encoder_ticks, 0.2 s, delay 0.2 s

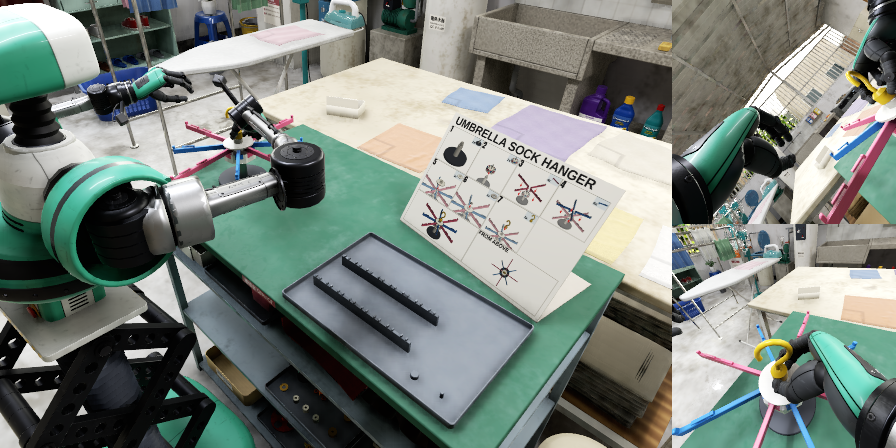R joints 97 24 -92 94 61 -40 92, 556 136 1004, -7 67 -74, 99 10 0, 20, tips 15 29 124, 24 64 125, 7 64 125, -10 41 57, -21 40 52. L joints 153 109 -147 120 154 -4 -94, 542 334 1073, 83 -18 -52, -42 41 -81, 18, tips 15 -30 125, 24 -63 125, 6 -63 125, -10 -40 66, -21 -39 60. Torso joints 238. Base. Camera -177 -811 1578, 61 50 -61, 63 -77 0
3150,2322,1004,3116,2744,1593,3099,20,15,29,124,24,64,125,7,64,125,-10,41,57,-21,40,52,3784,3291,376,3414,3797,1998,976,18,15,-30,125,24,-63,125,6,-63,125,-10,-40,66,-21,-39,60,238,0,0,2048

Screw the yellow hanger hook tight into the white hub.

3144,2243,1011,3180,2481,1286,3527,6,18,49,118,22,54,122,6,55,122,-10,42,56,-21,41,51,3784,3289,377,3414,3798,1999,977,18,15,-30,125,24,-63,125,6,-63,125,-10,-40,66,-21,-39,59,237,0,0,2048
